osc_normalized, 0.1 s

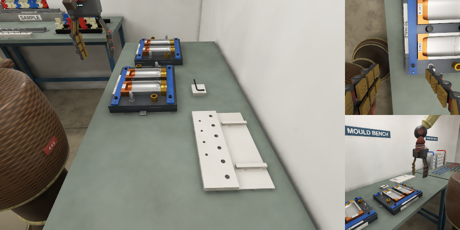R 308 264 219, 0 -1 -100, 99 12 0, 85. Camera 629 -334 481, -7 74 -67, 100 9 -1

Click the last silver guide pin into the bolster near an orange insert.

[-0.079, 0.024, 0.073, 0.005, 0.000, -0.001, -0.82]
